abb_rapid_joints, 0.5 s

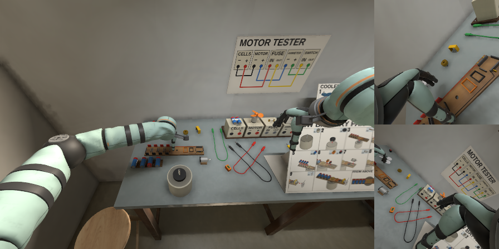R joints 60 77 -26 127 108 -113 95, 451 -255 1117, 0 0 -100, 100 1 0, 81, tips 13 -10 103, 18 89 104, 3 90 105. L joints 74 41 -73 85 66 -80 97, 604 115 892, -1 0 -100, -100 -9 1, 73, tips 12 4 104, 18 -82 105, 3 -83 105. Torso joints 260. Base. Camera 139 6 1398, 77 7 -64, 8 -100 -1
T_ROB_R: MoveAbsJ [60.4,77.3,-25.9,127.4,108.2,-112.5,95.1], vmax, fine, tool0;
T_ROB_R: g_MoveTo 80.6;
T_ROB_R: Set_thumb [12.7,-10.5,103.3];
T_ROB_R: Set_index [17.8,89.1,104.2];
T_ROB_R: Set_middle [3.4,89.7,105.2];
T_ROB_L: MoveAbsJ [74.4,40.7,-72.9,85.2,65.6,-80.1,96.7], vmax, fine, tool0;
T_ROB_L: g_MoveTo 73.0;
T_ROB_L: Set_thumb [12.3,3.5,104.4];
T_ROB_L: Set_index [18.0,-81.7,105.1];
T_ROB_L: Set_middle [3.5,-82.6,105.3];
Set_torso [260.2];
Set_base [0.0,0.0,0.0];

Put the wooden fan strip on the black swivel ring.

T_ROB_R: Set_thumb [12.6,-10.3,103.3];
T_ROB_R: Set_index [17.8,89.0,104.3];
T_ROB_R: Set_middle [3.4,89.6,105.3];
T_ROB_L: MoveAbsJ [70.7,37.7,-74.2,81.2,59.4,-75.9,96.9], vmax, fine, tool0;
T_ROB_L: g_MoveTo 73.4;
T_ROB_L: Set_thumb [12.4,3.4,104.4];
T_ROB_L: Set_index [18.0,-81.8,105.1];
T_ROB_L: Set_middle [3.5,-82.4,105.3];
